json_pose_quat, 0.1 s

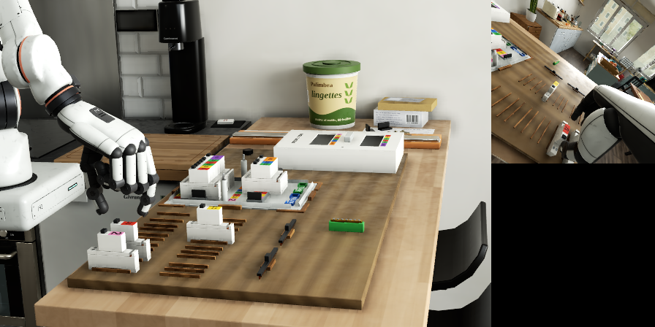R 480 -293 119, 0 1 -100, 100 -1 0, 33, tips 21 29 176, 21 105 178, 9 61 105, -14 58 93, -30 55 84. Base. Camera 1034 -1577 544, -24 94 -25, 97 24 -4
{"arm": {"position": [0.480, -0.293, 0.119], "rotation": [0.002, -0.712, -0.702, -0.004], "gripper": 0.033, "thumb": [0.021, 0.029, 0.176], "index": [0.021, 0.105, 0.178], "middle": [0.009, 0.061, 0.105], "ring": [-0.014, 0.058, 0.093], "little": [-0.030, 0.055, 0.084]}, "base": [0.000, 0.000, 0.000]}

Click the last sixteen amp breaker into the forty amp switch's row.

{"arm": {"position": [0.479, -0.293, 0.110], "middle": [0.009, 0.062, 0.105], "little": [-0.030, 0.055, 0.083]}}
